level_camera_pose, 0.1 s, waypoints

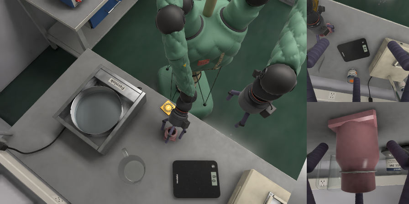R 84 1053 219, -32 71 -63, 93 35 -8, 102. L 308 713 241, 0 100 0, 98 0 18, 102. Camera 1902, 1 93 36, 100 -1 0
R521763305468571437593535492102 L577678310500600500598500518102

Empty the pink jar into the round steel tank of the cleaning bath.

R521763305468572438593535493062
